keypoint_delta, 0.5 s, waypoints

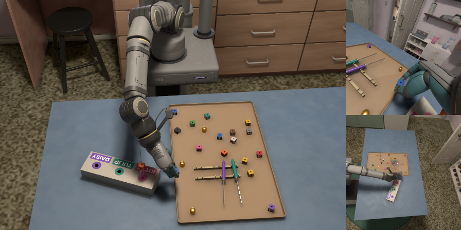R 10 939 696, 41 91 10, 23 0 -97, 5, tips 13 26 104, 13 51 105, 6 37 56. Base. Camera 1852, 0 71 70, 100 0 0

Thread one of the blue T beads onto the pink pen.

R425395520512500459495500468t500505499i500495499m500500501 B500500500
